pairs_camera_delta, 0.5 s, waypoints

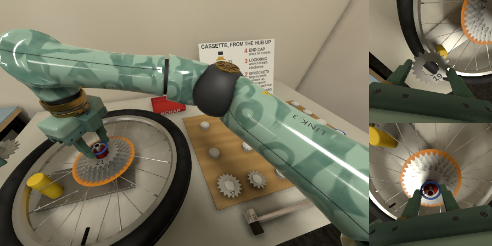R -229 59 356, -1 74 68, 27 -65 71, 43. L -421 62 297, -1 73 68, 81 40 -42, 79. Base. Head -14 43. Camera 443, 0 -73 -68

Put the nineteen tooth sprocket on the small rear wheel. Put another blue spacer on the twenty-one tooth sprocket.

R: position x=-1 y=+7 z=+7 grip=-10 | L: position x=+0 y=+0 z=+0 grip=-9 | base forward=+0 left=+0 turn_left=+0.0
